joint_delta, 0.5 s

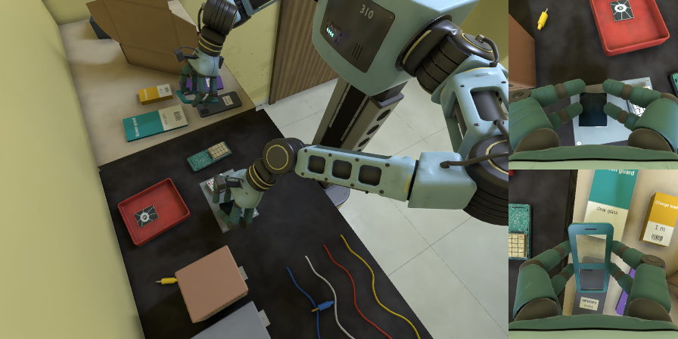R joints 42 37 -43 122 39 -100 137, 495 -140 77, 47 6 -88, 13 -99 0, 46, tips 19 -33 130, 19 29 131, -19 28 131, -19 -33 131. L joints 105 52 -123 112 -131 46 -18, 574 199 40, 64 -9 -77, -15 -99 0, 18, tips 19 18 107, 19 -16 107, -19 -22 110, -19 22 110. Torso joints 706. Base. Camera 622 405 597, -27 -42 -87, -88 48 4

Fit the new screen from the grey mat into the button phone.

R499501499500499502500485t500530491i500454474m500455474r500546480 L471305558445510635678501t500500500i500501500m500505497r500495497 T501 B500500500
